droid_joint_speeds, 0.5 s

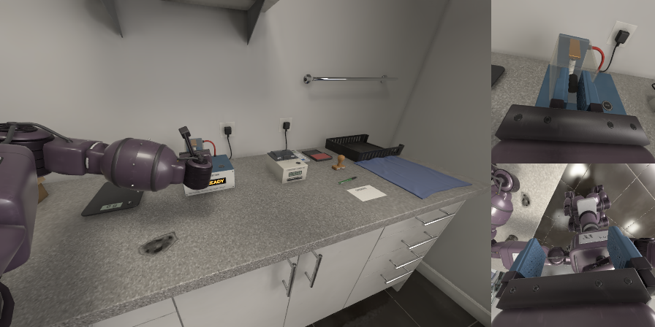R joints 159 38 -86 76 -37 104 -103, 451 85 532, 0 0 -100, 0 -100 0, 94. L joints 68 88 -65 124 0 -98 -73, 640 456 175, 71 71 -6, 71 -71 1, 16. Torso joints 185. Camera 229 41 411, 80 41 -45, 46 -89 0

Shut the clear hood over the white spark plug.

[0.00, 0.00, 0.00, 0.01, 0.00, 0.00, 0.00, 0.00, 0.00, 0.00, 0.00, 0.01, 0.00, -0.01, 0.00, 0.68, 0.001]
